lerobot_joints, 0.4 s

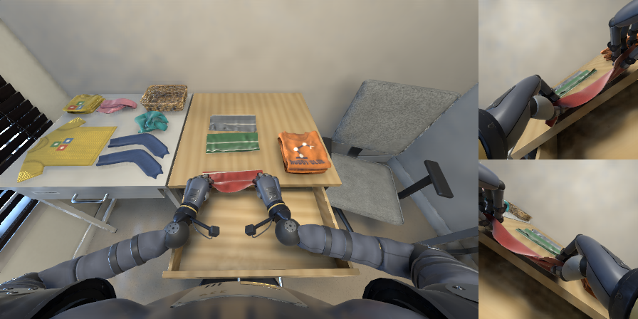R joints 20 42 -76 122 -52 -59 93, 448 -63 850, 65 22 -73, 71 16 69, 0, tips 15 36 125, 20 50 125, 4 50 127, -12 47 122, -28 49 110. L joints 6 46 -60 123 -55 -50 92, 445 108 846, 66 -20 -73, -72 14 -69, 0, tips 12 -37 126, 17 -51 126, 4 -51 126, -13 -47 122, -28 -49 110. Torso joints 702. Base. Head 0 52. Camera 125 0 1406, 61 0 -79, 0 -100 0
{"right_j1.pos": 20.3, "right_j2.pos": 42.0, "right_j3.pos": -75.9, "right_j4.pos": 121.7, "right_j5.pos": -52.1, "right_j6.pos": -59.2, "right_j7.pos": 92.6, "right_grip.pos": 0, "right_thumb_x.pos": 14.6, "right_thumb_y.pos": 35.7, "right_thumb_z.pos": 125.2, "right_index_x.pos": 19.6, "right_index_y.pos": 49.8, "right_index_z.pos": 125.4, "right_middle_x.pos": 3.8, "right_middle_y.pos": 50.2, "right_middle_z.pos": 126.6, "right_ring_x.pos": -12.4, "right_ring_y.pos": 47.4, "right_ring_z.pos": 121.8, "right_little_x.pos": -28.0, "right_little_y.pos": 49.1, "right_little_z.pos": 109.6, "left_j1.pos": 6.2, "left_j2.pos": 45.8, "left_j3.pos": -60.4, "left_j4.pos": 123.2, "left_j5.pos": -55.4, "left_j6.pos": -50.1, "left_j7.pos": 92.1, "left_grip.pos": 0, "left_thumb_x.pos": 12.3, "left_thumb_y.pos": -36.7, "left_thumb_z.pos": 125.6, "left_index_x.pos": 16.9, "left_index_y.pos": -51.2, "left_index_z.pos": 125.5, "left_middle_x.pos": 3.6, "left_middle_y.pos": -50.7, "left_middle_z.pos": 126.5, "left_ring_x.pos": -12.9, "left_ring_y.pos": -46.8, "left_ring_z.pos": 122.1, "left_little_x.pos": -28.1, "left_little_y.pos": -48.6, "left_little_z.pos": 109.6, "t1.pos": 701.9, "forward.pos": 0.0, "left.pos": 0.0, "turn_left.pos": 0.0, "pan.pos": 0.1, "tilt.pos": 52.1}

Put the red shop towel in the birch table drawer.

{"right_j1.pos": 25.7, "right_j2.pos": 42.9, "right_j3.pos": -75.0, "right_j4.pos": 129.4, "right_j5.pos": -33.2, "right_j6.pos": -64.9, "right_j7.pos": 81.4, "right_grip.pos": 0, "right_thumb_x.pos": 17.2, "right_thumb_y.pos": 60.3, "right_thumb_z.pos": 115.7, "right_index_x.pos": 19.6, "right_index_y.pos": 37.6, "right_index_z.pos": 120.7, "right_middle_x.pos": 4.6, "right_middle_y.pos": 41.8, "right_middle_z.pos": 122.2, "right_ring_x.pos": -12.3, "right_ring_y.pos": 47.5, "right_ring_z.pos": 121.7, "right_little_x.pos": -27.9, "right_little_y.pos": 49.0, "right_little_z.pos": 109.6, "left_j1.pos": 11.9, "left_j2.pos": 47.7, "left_j3.pos": -60.6, "left_j4.pos": 131.4, "left_j5.pos": -34.5, "left_j6.pos": -56.8, "left_j7.pos": 78.3, "left_grip.pos": 0, "left_thumb_x.pos": 17.4, "left_thumb_y.pos": -63.6, "left_thumb_z.pos": 115.3, "left_index_x.pos": 19.6, "left_index_y.pos": -37.1, "left_index_z.pos": 120.2, "left_middle_x.pos": 4.6, "left_middle_y.pos": -42.4, "left_middle_z.pos": 122.4, "left_ring_x.pos": -12.8, "left_ring_y.pos": -47.1, "left_ring_z.pos": 121.9, "left_little_x.pos": -28.0, "left_little_y.pos": -48.6, "left_little_z.pos": 109.7, "t1.pos": 702.0, "forward.pos": -0.1, "left.pos": 0.0, "turn_left.pos": 0.0, "pan.pos": 0.0, "tilt.pos": 52.0}
